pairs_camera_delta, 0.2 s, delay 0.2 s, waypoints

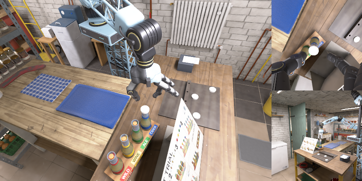R 47 22 651, 8 67 74, 99 -16 4, 56, tips 0 -40 176, 30 125 157, 0 38 178, -30 125 157. Base. Camera 776, -8 -67 -74

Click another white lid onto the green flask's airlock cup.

position x=+47 y=-60 z=+8 rotation rx=+1.6 ry=+11.8 rz=+13.3 grip=+1 thumb thumb_x=+0 thumb_y=+0 thumb_z=+0 index index_x=+0 index_y=-1 index_z=+0 middle middle_x=+0 middle_y=+0 middle_z=+0 ring ring_x=+0 ring_y=+0 ring_z=+0 | base forward=+0 left=+0 turn_left=+0.0
